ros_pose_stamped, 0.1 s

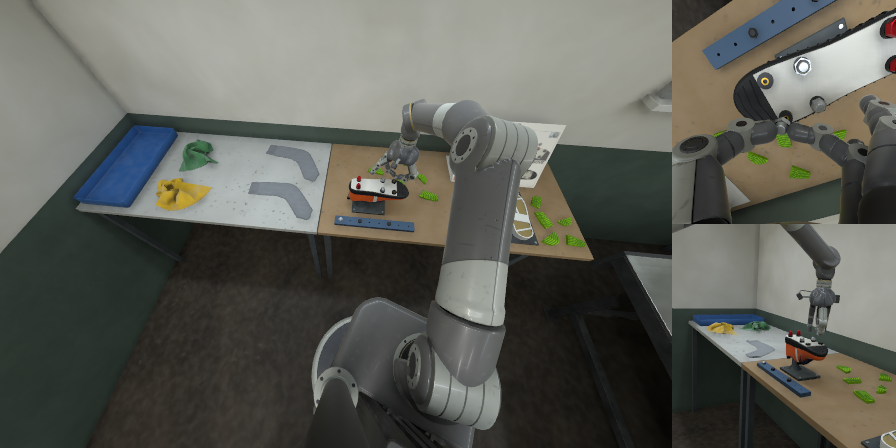R 698 258 200, -1 0 -100, 15 99 0, 10, tips 0 -20 158, 30 95 177, 0 14 160, -30 96 176. Camera 0 188 934, 44 23 -87, 45 -89 0
pose: {position: {x: 0.6978, y: 0.2576, z: 0.1998}, orientation: {x: -0.075, y: -0.997, z: 0.000, w: 0.005}}
gripper: {position: 0.0100}
thumb: {thumb_x: 0.0000, thumb_y: -0.0195, thumb_z: 0.1585}
index: {index_x: 0.0303, index_y: 0.0946, index_z: 0.1765}
middle: {middle_x: 0.0000, middle_y: 0.0138, middle_z: 0.1603}
ring: {ring_x: -0.0303, ring_y: 0.0955, ring_z: 0.1762}

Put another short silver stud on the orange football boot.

pose: {position: {x: 0.7038, y: 0.2615, z: 0.1988}, orientation: {x: -0.095, y: -0.995, z: 0.002, w: -0.001}}
gripper: {position: 0.0000}
thumb: {thumb_x: 0.0000, thumb_y: -0.0110, thumb_z: 0.1533}
index: {index_x: 0.0303, index_y: 0.0950, index_z: 0.1760}
middle: {middle_x: 0.0000, middle_y: -0.0001, middle_z: 0.1523}
ring: {ring_x: -0.0303, ring_y: 0.0951, ring_z: 0.1764}
